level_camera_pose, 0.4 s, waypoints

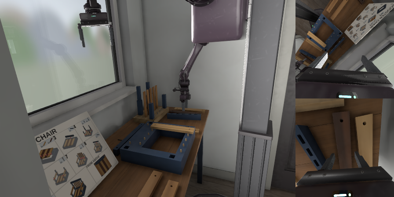R 265 495 1324, 0 100 0, 49 0 87, 63. L -217 -29 801, 0 100 0, -97 0 -23, 110. Base. Camera 546, -2 29 96, 100 7 0
R566624581500600500549500587063 L446493450500600500403500477110 B500500500

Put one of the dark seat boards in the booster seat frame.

R566632581500600500549500587063
